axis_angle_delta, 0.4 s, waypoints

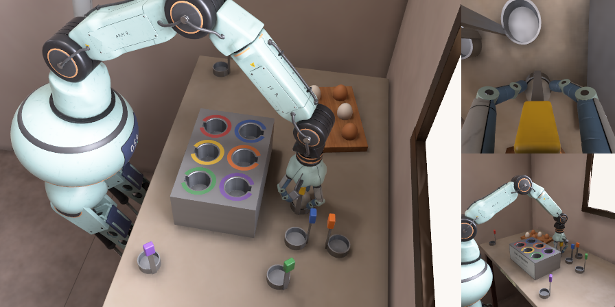R 536 -168 42, -1 0 -100, -67 75 1, 42, tips 0 -29 146, 25 15 147, -26 14 147. Base. Camera 446 -960 1088, -7 66 -75, 99 10 -1

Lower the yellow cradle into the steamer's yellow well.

position: -0.1 -0.6 5.0; rotation: -0.21 -0.77 0.60 0.1; gripper: 4.4; thumb: 0.0 0.0 0.0; index: 0.0 0.0 0.0; middle: 0.0 0.0 0.0
base: 0.0 0.0 0.0
